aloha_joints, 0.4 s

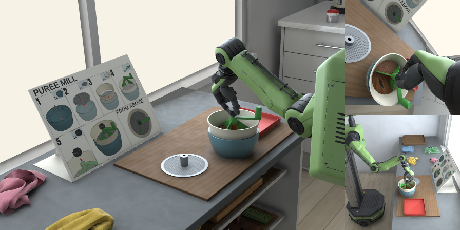R joints 41 24 79 -99 -3, 587 -413 150, -33 -25 -91, 92 -31 -24, 14, tips 17 27 124, 15 67 125, 7 44 64, -10 42 57. Torso joints 689. Base. Camera -189 808 764, 59 -70 -40, -78 -62 -5
[0.715, 0.428, 1.376, -1.735, -0.053, 0.14, 0.017, 0.027, 0.124, 0.015, 0.067, 0.125, 0.007, 0.044, 0.064, -0.010, 0.042, 0.057, 0.689, 0.000, 0.000, 0.000]

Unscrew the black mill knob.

[0.706, 0.426, 1.395, -1.727, -0.096, 0.01, 0.017, 0.028, 0.124, 0.016, 0.065, 0.124, 0.007, 0.045, 0.063, -0.010, 0.043, 0.056, 0.689, 0.000, 0.000, 0.000]
